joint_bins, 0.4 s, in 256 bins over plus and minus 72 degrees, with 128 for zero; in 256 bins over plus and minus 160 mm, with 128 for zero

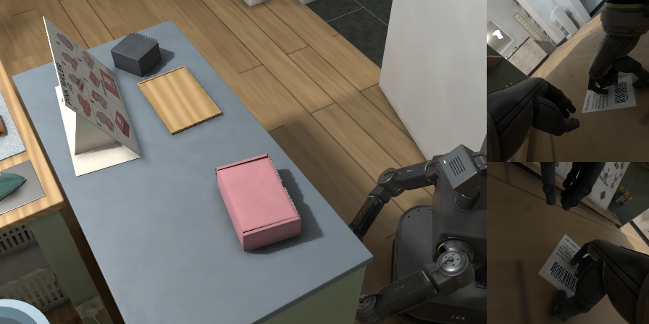R joints 38 24 -78 88 1 -68 84, 500 -62 0, 6 -1 -100, 99 -10 6, 29, tips 13 10 91, 13 68 92, 5 37 63, -8 34 55, -18 33 50. L joints 63 29 -101 74 -60 10 127, 558 16 64, 15 -27 -95, -46 83 -31, 9, tips 13 -28 105, 18 -50 105, 3 -49 106, -10 -50 102, -23 -52 92. Torso joints 21. Base. Camera 454 1265 2089, 17 -64 -75, -98 -21 -5

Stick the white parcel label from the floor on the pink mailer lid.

129 127 128 126 129 129 127 93 128 128 128 128 128 128 128 128 128 128 128 128 128 128 128 128 128 128 128 128 128 128 28 128 128 128 128 128 128 128 128 128 128 128 128 128 128 128 128 128 128 128
